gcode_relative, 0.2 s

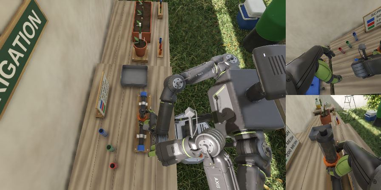R 495 0 99, 63 -33 -71, -45 -89 1, 51, tips 16 16 124, 23 82 125, 6 83 125, -10 40 63, -21 39 56. L 418 219 363, 0 0 -100, -99 -17 0, 68, tips 15 -6 125, 24 -88 126, 7 -88 125, -10 -40 66, -22 -39 59. Base. Camera 504 276 983, -1 -44 -90, -100 1 1

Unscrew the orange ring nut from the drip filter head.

T1 G91 G1 X-0.9 Y-0.3 Z0.0 A0.5 B0.0 C3.7 S36.4
T1 M100 (thumb) 0.1 2.2 -1.1
T1 M100 (index) 0.1 -2.4 -1.1
T1 M100 (middle) 0.1 -2.3 -0.5
T1 M100 (ring) 0.0 -0.1 -1.0
T2 G91 G1 X0.0 Y0.0 Z0.0 A0.0 B0.0 C0.0 S68.1
